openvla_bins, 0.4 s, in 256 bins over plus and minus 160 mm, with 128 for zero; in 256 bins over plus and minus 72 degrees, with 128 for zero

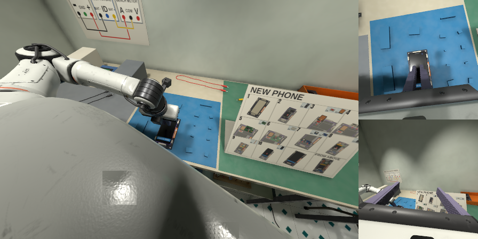R 369 59 23, -20 -74 64, 94 5 35, 128. L -57 13 550, 7 30 95, 97 20 -14, 12. Base. Head 35 53. Camera 523, 0 -60 -80

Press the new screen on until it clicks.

128 128 128 128 128 128 255 95 88 119 127 128 128 179 128 128 128 128 128
